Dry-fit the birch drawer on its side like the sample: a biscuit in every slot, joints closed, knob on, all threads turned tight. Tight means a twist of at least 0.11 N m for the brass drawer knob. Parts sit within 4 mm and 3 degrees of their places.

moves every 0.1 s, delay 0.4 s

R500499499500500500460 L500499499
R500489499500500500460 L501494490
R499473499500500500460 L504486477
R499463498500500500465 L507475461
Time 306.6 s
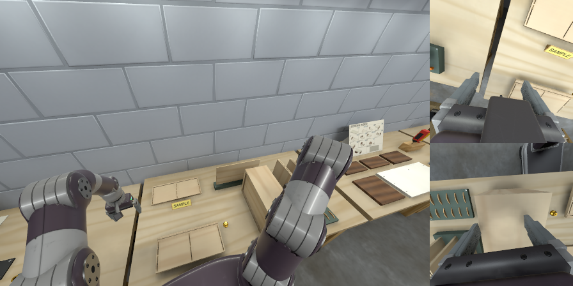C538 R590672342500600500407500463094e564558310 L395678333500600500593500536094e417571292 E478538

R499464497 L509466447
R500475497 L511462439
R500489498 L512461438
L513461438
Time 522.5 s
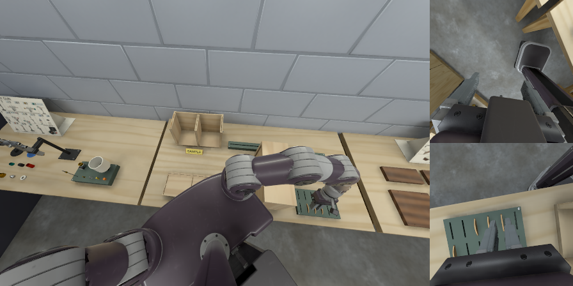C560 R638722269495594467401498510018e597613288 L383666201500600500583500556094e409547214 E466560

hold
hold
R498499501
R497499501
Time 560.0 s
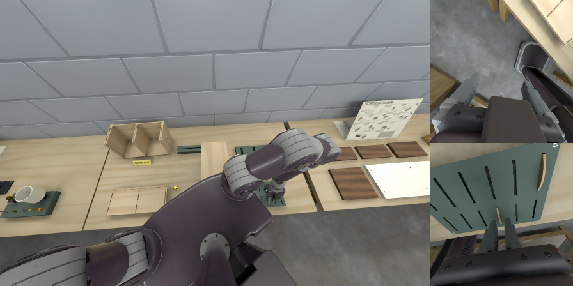C560 R582730281502594466600501507018e587605304 L383666201500600500583500556094e410547213 E466560

R500500500
hold
R499499501500500500488
hold
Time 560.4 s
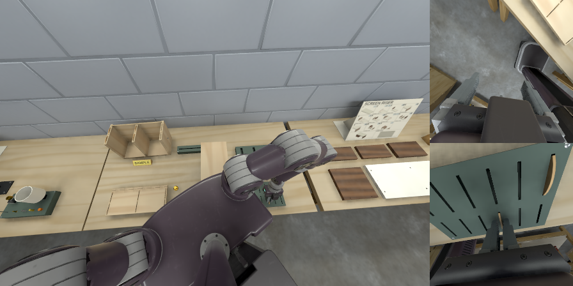C560 R582733281502594466600501507012e587609304 L383666201500600500583500556094e409547213 E466560

hold
hold
hold
hold
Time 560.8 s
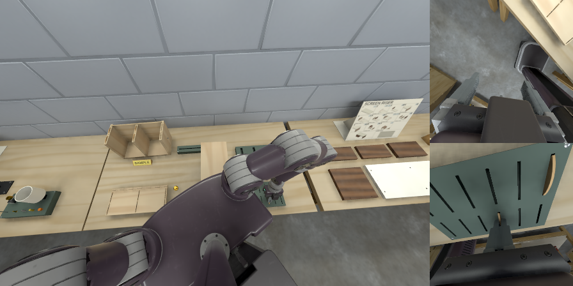C560 R582733281502594466600501507002e587609304 L383666201500600500583500556094e410547213 E466560

R499500500
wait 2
R498494500
R498487500
R496476501
R493466504
R481458511
R469454519
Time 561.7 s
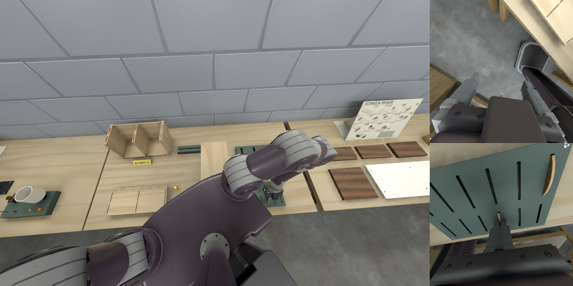C560 R582732281502594466600501507002e587608304 L383666201500600500583500556094e409547213 E466560

R458452525
R453451528
R452450529
R452450528
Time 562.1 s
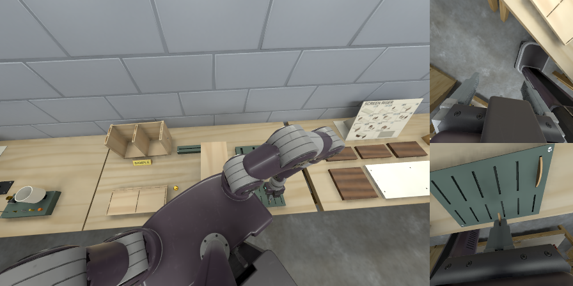C560 R578719284502594467600500507002e584595306 L383666201500600500583500556094e409547214 E466560

R452450528500501502500
R454453527
R463465521500502501500
R473479515501504500500
